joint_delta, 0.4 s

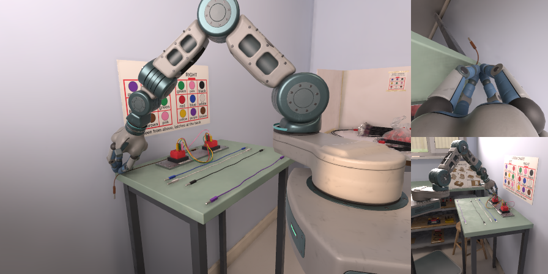R joints 61 -64 36 102 12 9 32, 678 -185 874, 53 -18 -83, 67 -51 54, 0, tips 0 -9 161, 12 0 161, 0 10 161, -11 0 162. Torso joints 579. Base. Camera 239 434 1120, 22 -95 -22, -98 -22 -4

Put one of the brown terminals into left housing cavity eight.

R412514525417612637569502t500491496i506500495m500507495r494500494 T499 B500500500
